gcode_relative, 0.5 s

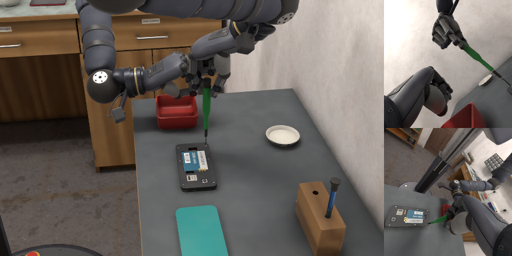R 481 -37 1021, -2 12 -99, -95 30 5, 1, tips 15 38 124, 17 62 125, 7 45 62, -10 43 56, -22 42 51. L 475 78 961, 84 22 -49, -51 4 -86, 0, tips 21 -44 81, 17 -48 124, 6 -44 74, -10 -40 66, -23 -38 60. Base. Camera 509 -868 1489, -6 83 -56, 100 7 -1

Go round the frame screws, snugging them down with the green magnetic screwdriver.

T1 G91 G1 X0.5 Y0.5 Z-1.2 A1.0 B0.1 C0.0 S0.0
